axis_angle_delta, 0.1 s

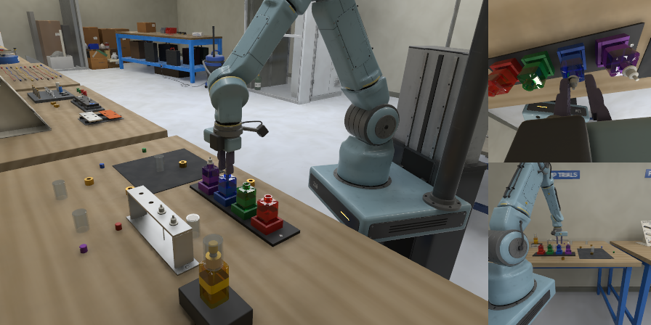R 483 65 101, -1 0 -100, 43 -90 0, 21. Base. Camera 637 818 448, -23 -89 -40, -97 24 2

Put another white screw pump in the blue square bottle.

position: 0.0 0.1 0.6; rotation: 0.75 -0.42 0.52 0.1
base: 0.0 0.0 0.0
